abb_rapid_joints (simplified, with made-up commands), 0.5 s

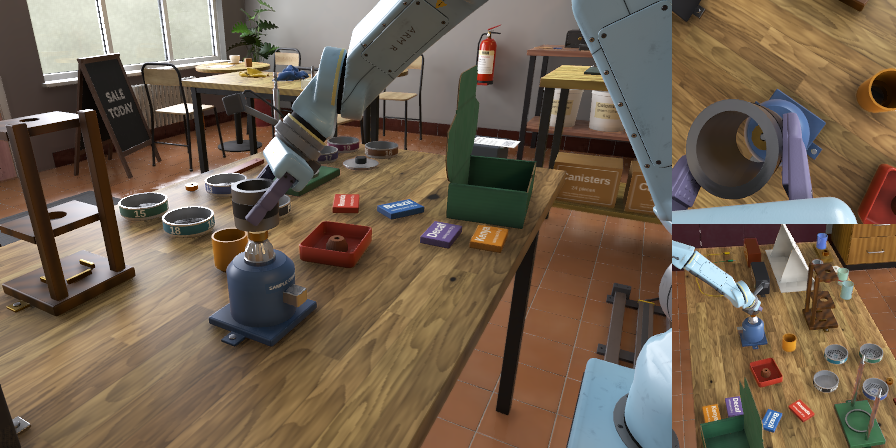R joints -24 24 -32 107 58 53 66, 610 91 169, 47 49 -74, 72 -70 -1, 57. Torso joints 410. Camera 181 581 401, 48 -79 -39, -86 -51 -1
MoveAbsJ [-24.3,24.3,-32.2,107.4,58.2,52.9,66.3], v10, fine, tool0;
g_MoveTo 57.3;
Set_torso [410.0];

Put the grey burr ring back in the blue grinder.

MoveAbsJ [-23.4,25.3,-31.5,108.2,60.3,52.4,63.9], v30, fine, tool0;
g_MoveTo 49.0;
